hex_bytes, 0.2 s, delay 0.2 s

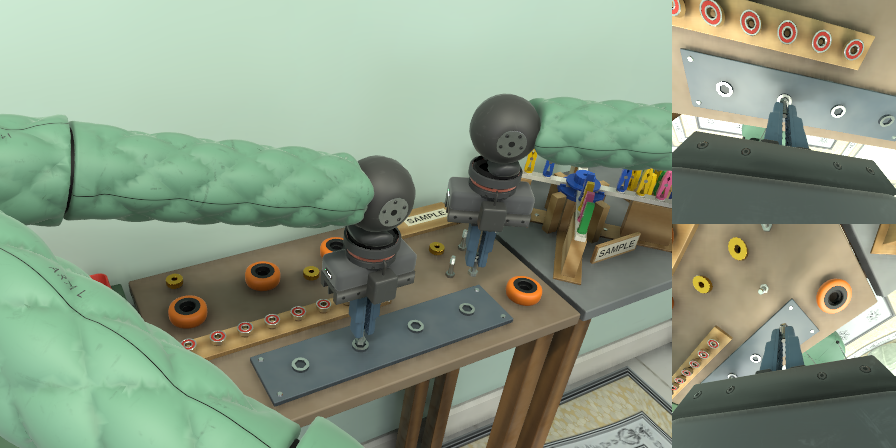R 237 584 764, 0 100 1, 100 0 -5, 6. L 70 618 647, 0 100 0, 90 0 44, 6. Camera 667, 3 57 82, 100 -6 0

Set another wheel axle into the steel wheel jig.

7CD7FC882800800800FFF800800800800800800FFF
